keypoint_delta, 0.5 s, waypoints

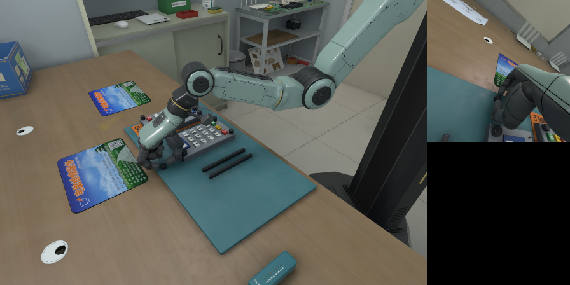R -155 505 536, 0 100 0, -93 0 -36, 7, tips 22 38 129, 24 75 131, 8 53 89, -14 48 80. Base. Camera 522, -2 62 78, 100 2 0

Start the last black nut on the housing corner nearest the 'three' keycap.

R500500500494500498505500502t500504500i501494499m500500500r500500499 B500500500
